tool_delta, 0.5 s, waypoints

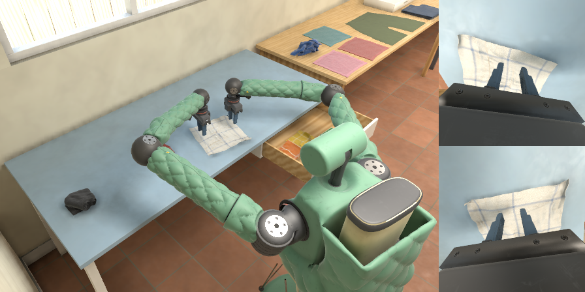R 64 1166 1551, 0 100 0, 52 0 -85, 35. L -101 1164 1449, 0 100 0, -52 0 85, 35. Base. Camera 2031, -1 66 75, 100 1 0

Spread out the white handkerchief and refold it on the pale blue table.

R499503551500500498500 L497493551500500498500 B500500500
